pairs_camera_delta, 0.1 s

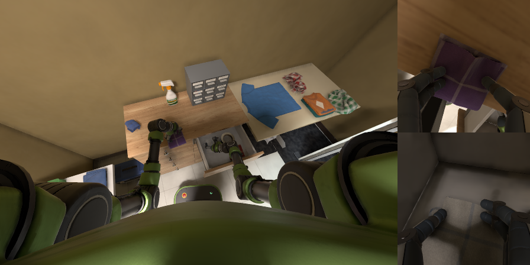R 95 74 1079, -33 -28 90, 84 -51 15, 55, tips 0 -37 145, 12 36 146, -12 35 147. L -167 28 923, 0 45 89, 76 -58 30, 60, tips 0 39 146, 12 -38 146, -12 -38 147. Base. Camera 1015, 0 -46 -89

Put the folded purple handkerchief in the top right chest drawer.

R: position x=+0 y=+0 z=+2 rotation rx=+0.1 ry=-0.8 rz=-2.0 grip=+2 thumb thumb_x=+0 thumb_y=-1 thumb_z=+0 index index_x=+0 index_y=+0 index_z=+0 middle middle_x=+0 middle_y=+1 middle_z=+1 | L: position x=+0 y=+0 z=+1 rotation rx=+0.1 ry=+0.1 rz=-0.1 grip=+1 thumb thumb_x=+0 thumb_y=+0 thumb_z=+0 index index_x=+0 index_y=+1 index_z=+0 middle middle_x=+0 middle_y=+0 middle_z=+0 | base forward=+0 left=+0 turn_left=+0.0
